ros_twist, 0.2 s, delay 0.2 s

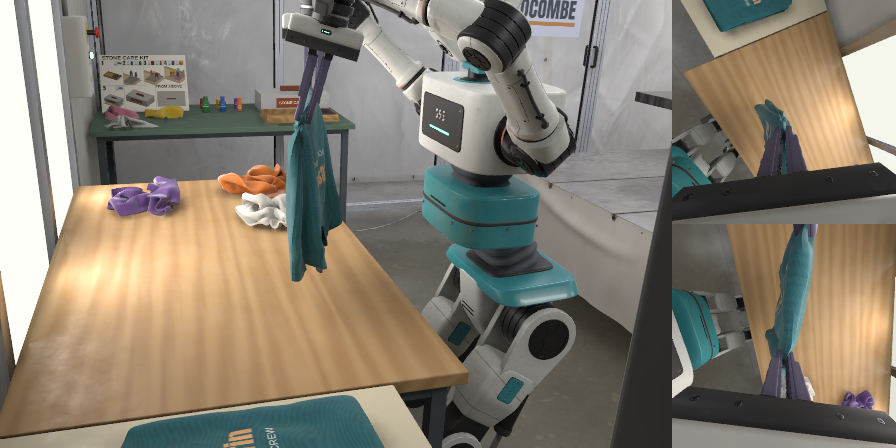R 411 -68 390, 2 -2 -100, 95 -30 2, 7. L 471 124 390, 24 -7 -97, 92 -29 25, 7. Base. Camera 730 1274 606, -25 -91 -34, -96 26 3

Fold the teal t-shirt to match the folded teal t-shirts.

right_twist: {linear: {x: -0.046, y: 0.079, z: -0.010}, angular: {x: 0.08, y: 0.20, z: -0.51}}
right_gripper: {position: 0.005}
left_twist: {linear: {x: 0.047, y: 0.038, z: -0.006}, angular: {x: -0.07, y: -0.13, z: -0.50}}
left_gripper: {position: 0.005}
cmd_vel: {linear: {x: 0.000, y: 0.000}, angular: {z: 0.00}}
